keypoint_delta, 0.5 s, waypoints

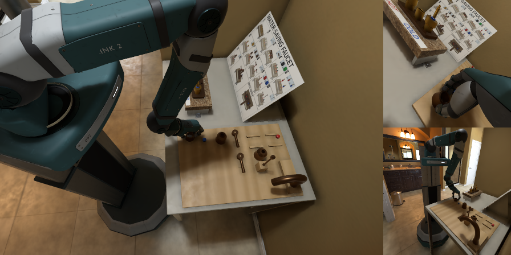R 9 737 354, 0 100 0, 94 0 34, 33, tips 15 23 125, 24 70 126, 6 71 125. Base. Camera 772, 2 88 47, 100 -2 0

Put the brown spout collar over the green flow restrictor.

R500500500519499507481499494t501515497i499491498m500492498 B500500500
